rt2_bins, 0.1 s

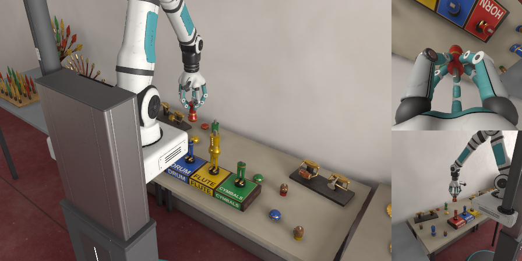R 462 108 243, 0 0 -100, 46 89 0, 31, tips 0 -26 146, 21 -7 146, 12 17 146, -14 20 146, -22 -7 146. Base. Camera -527 -656 905, 68 51 -53, 60 -80 0

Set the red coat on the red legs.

0 113 138 129 128 128 165 228 128 128 128 128 127 128 128 128 128 128 128 128 128 128 128 128 128 128
